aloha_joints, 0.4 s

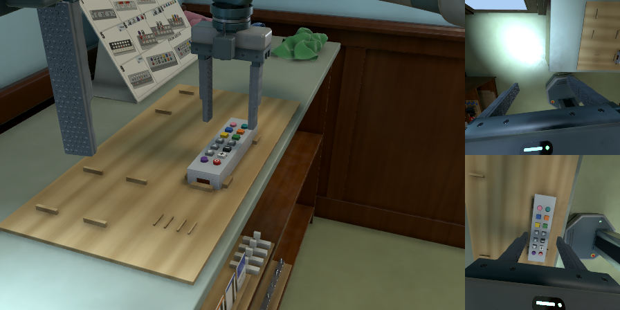R joints 86 54 -81 122 -89 95 -13, 508 -268 94, 1 1 -100, -99 15 0, 76. L joints 112 48 -87 107 -70 103 -117, 540 260 283, 0 0 -100, 0 -100 0, 128. Torso joints 600. Base. Camera 358 489 459, 16 -85 -50, -98 -19 1
[1.959, 0.832, -1.523, 1.876, -1.216, 1.806, -2.049, 1.00, 1.497, 0.949, -1.416, 2.135, -1.561, 1.658, -0.232, 0.60, 0.600, 0.000, 0.000, 0.000]

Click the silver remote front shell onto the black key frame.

[1.959, 0.831, -1.523, 1.875, -1.216, 1.805, -2.050, 1.00, 1.591, 0.964, -1.387, 2.215, -1.441, 1.711, -0.154, 0.60, 0.600, 0.000, 0.000, 0.000]
